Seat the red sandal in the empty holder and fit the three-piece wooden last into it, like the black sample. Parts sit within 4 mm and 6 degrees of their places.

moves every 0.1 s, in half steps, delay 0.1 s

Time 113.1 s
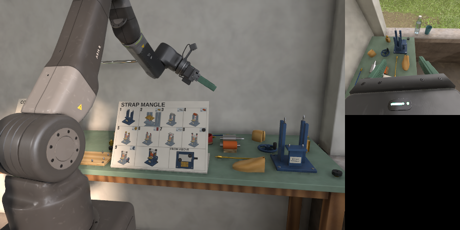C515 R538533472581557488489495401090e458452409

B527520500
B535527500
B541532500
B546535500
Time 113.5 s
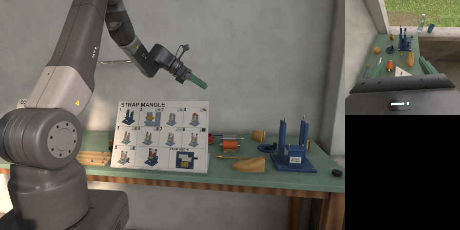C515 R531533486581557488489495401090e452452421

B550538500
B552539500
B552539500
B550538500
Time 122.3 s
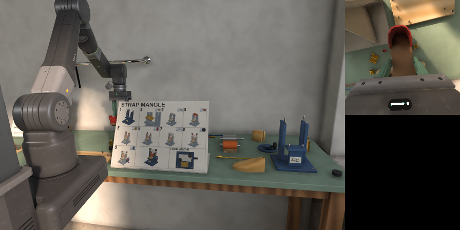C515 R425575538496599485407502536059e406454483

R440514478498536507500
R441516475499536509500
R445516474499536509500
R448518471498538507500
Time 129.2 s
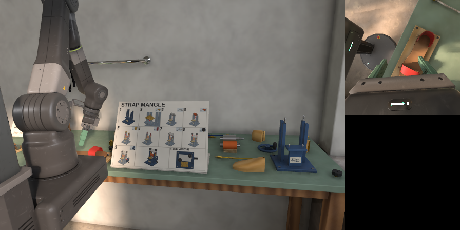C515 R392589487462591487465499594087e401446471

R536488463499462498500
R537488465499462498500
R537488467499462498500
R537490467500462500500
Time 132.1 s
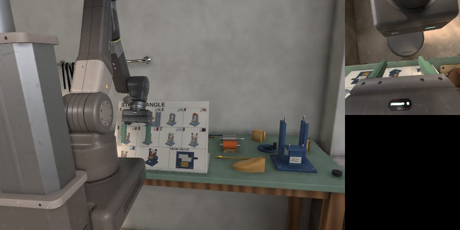C515 R462582456491591461402500522087e447442455

B496432500
B497434500
B497438500
B497443500
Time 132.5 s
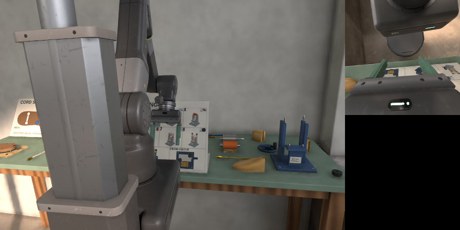C515 R491582450490591461402499522087e476442449

B497449500
B497456500
B498464500
R496498499 B499473500
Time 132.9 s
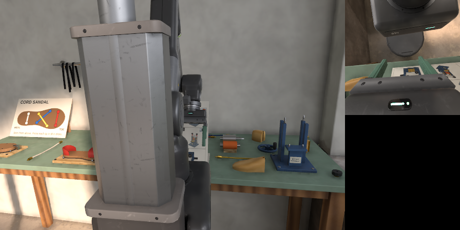C515 R514582445490591461402499522087e498442444

B499482500
B499492500
hold
hold
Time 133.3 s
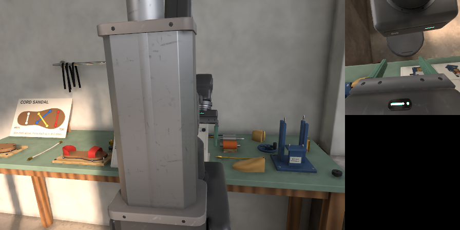C515 R522582443490591461402499522087e507442442

hold
hold
R512500498500492500500
R522502497501482497500
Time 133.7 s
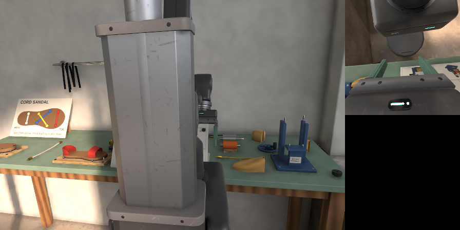C515 R521582443490591461402499522087e506442442

R533506498501474497500
R541506497501466497500
R546506498501464496500
R546506498501464496500
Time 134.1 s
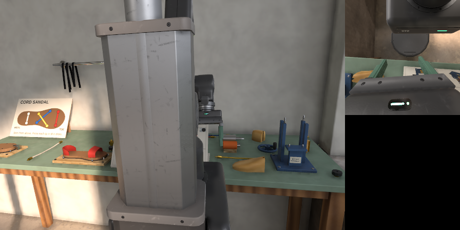C515 R528583443499592460400500503087e508442443

R544506500501462497500
R546506504501462497500
R546506506501464497500
R544508506501464497500
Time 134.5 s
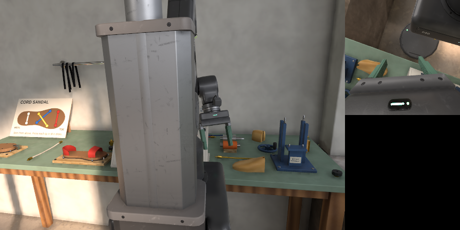C515 R538585443512592462403502475087e511444445

R543508509501462497500
R542510511501462497500
R540510514501462497500
R540510518499462498500
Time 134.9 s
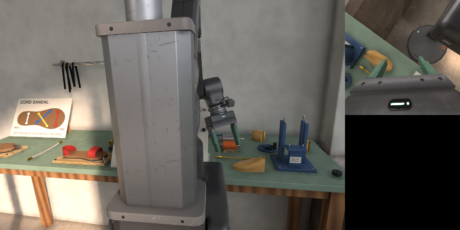C515 R548587446523592468414504449087e515445447

R539510521500464500500
R537512522500464500500
R537512523500464500500
R536514526498462501500
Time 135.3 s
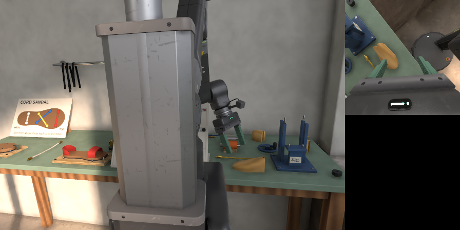C515 R557589450531592475432503427087e521448449

R533516529498462501500
R531516530498464501500
R527514529497468499500
R523512526499472498500
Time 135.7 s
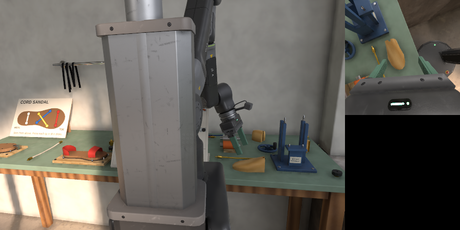C515 R564593457536592483455501411087e528452451

R515510518500478500500
R510504511500486500500
R504500505500492500500
hold
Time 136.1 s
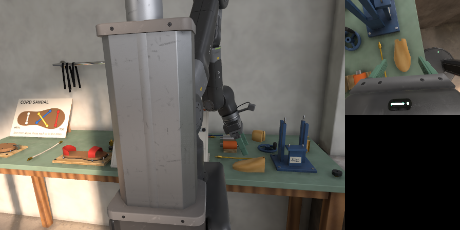C515 R568595461539591488470500404087e532454452

hold
hold
R517510494
R534524489500502500500
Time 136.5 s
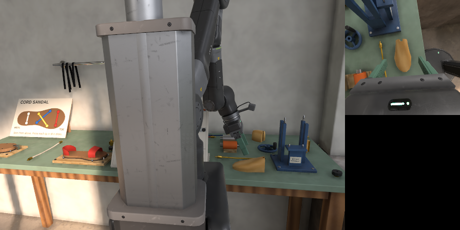C515 R569596461539591488472500404087e533454452

R542534486
R538536487
R525536492502500499500
R511534496
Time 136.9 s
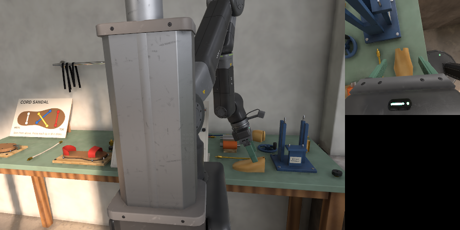C515 R577603459539591488471500404087e544460453

R501534497
R499536498
R498532501
R497526499
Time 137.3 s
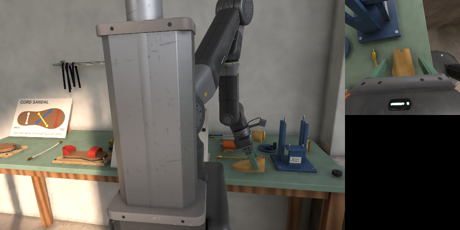C515 R578611458539591488471500404087e552467455

R499514498
hold
hold
hold
R497498499
